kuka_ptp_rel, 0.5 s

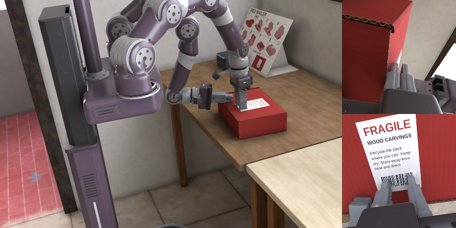R joints -30 53 19 77 -1 30 31, 462 38 90, 2 0 -100, 0 -100 0, 30. L joints -9 56 68 79 -5 -104 88, 438 108 92, 96 -24 -16, 16 -4 99, 5. Torso joints 778. Base. Camera -20 -1313 754, 14 89 -43, 97 -20 -11

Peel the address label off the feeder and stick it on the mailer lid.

R: PTP_REL {A1 5.12, A2 -9.86, A3 1.57, A4 8.36, A5 0.13, A6 -0.22, A7 -5.25}
R: GRIP(59.6)
L: PTP_REL {A1 18.96, A2 -9.63, A3 0.09, A4 7.67, A5 -20.75, A6 3.85, A7 -7.76}
L: GRIP(46.7)
